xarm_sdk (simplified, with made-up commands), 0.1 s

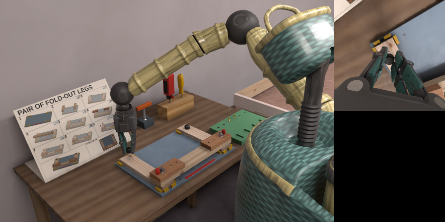R 708 184 92, 0 0 -100, -56 -83 0, 20. Camera -418 644 862, 77 -44 -46, -52 -85 -5
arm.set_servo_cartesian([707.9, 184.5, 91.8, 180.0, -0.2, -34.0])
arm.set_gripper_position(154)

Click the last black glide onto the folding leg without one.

arm.set_servo_cartesian([708.1, 184.3, 85.6, 180.0, -0.2, -34.0])
arm.set_gripper_position(70)
